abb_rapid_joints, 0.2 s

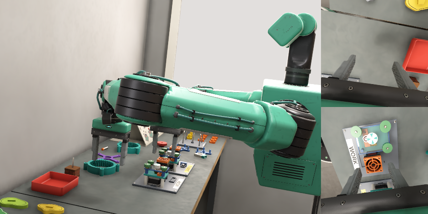R joints 83 34 -81 120 -93 97 -5, 463 -89 112, 0 1 -100, 100 2 0, 58. L joints 101 38 -101 103 97 -84 -26, 578 162 129, 0 0 -100, 100 0 0, 80. Torso joints 557. Base. Camera 155 1282 493, 24 -96 -15, -96 -25 10
T_ROB_R: MoveAbsJ [82.9,33.7,-80.8,120.2,-92.8,97.0,-5.3], vmax, fine, tool0;
T_ROB_R: g_MoveTo 57.7;
T_ROB_L: MoveAbsJ [101.4,38.3,-101.2,103.2,97.3,-83.9,-26.4], vmax, fine, tool0;
T_ROB_L: g_MoveTo 80.1;
Set_torso [557.3];
Set_base [0.0,0.0,0.0];

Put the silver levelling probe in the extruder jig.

T_ROB_R: MoveAbsJ [84.7,36.7,-79.1,115.9,-90.7,98.3,-19.8], vmax, fine, tool0;
T_ROB_R: g_MoveTo 58.4;
T_ROB_L: MoveAbsJ [101.4,38.3,-101.2,103.1,97.3,-83.9,-26.4], vmax, fine, tool0;
Set_base [0.0,0.1,0.0];
